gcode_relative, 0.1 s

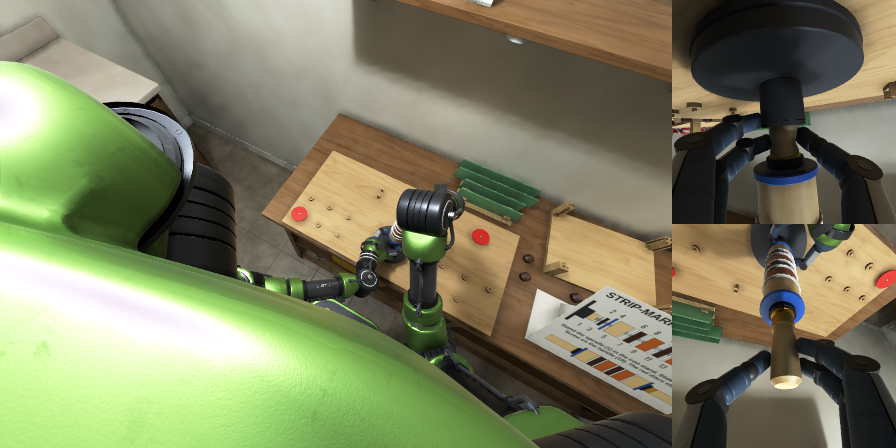R 461 -6 368, 46 28 -84, -51 86 0, 22, tips 0 -20 145, 12 19 146, -12 18 146. L 461 3 83, 80 -37 -47, 50 85 17, 25, tips 0 19 145, 12 -28 146, -12 -17 145. Base. Camera 83 29 931, 35 20 -91, 50 -87 0

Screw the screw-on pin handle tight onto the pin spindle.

T1 G91 G1 X1.4 Y0.2 Z-0.2 A0.0 B-0.1 C7.3 S23.5
T1 M100 (thumb) 0.0 -1.8 0.2
T1 M100 (index) 0.0 2.1 0.0
T1 M100 (middle) 0.0 1.7 0.1
T2 G91 G1 X0.0 Y0.0 Z0.0 A0.0 B0.0 C0.0 S9.9
